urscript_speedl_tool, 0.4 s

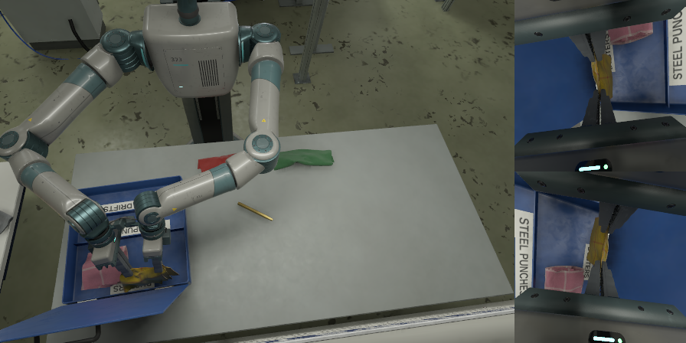R -358 1013 164, 17 91 -37, 17 -39 -90, 3. L -268 1013 178, -7 91 -41, -17 40 90, 4. Base. Camera 2045, 3 89 45, 100 -4 0

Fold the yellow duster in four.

speedl(in_tool([-0.005, 0.021, 0.055, -0.09, 0.00, -0.01]), a=5) # right
rq_move(255) # right
speedl(in_tool([-0.008, -0.020, 0.055, 0.08, 0.01, 0.01]), a=5) # left
rq_move(255) # left
set_base([0.000, 0.000, 0.000])
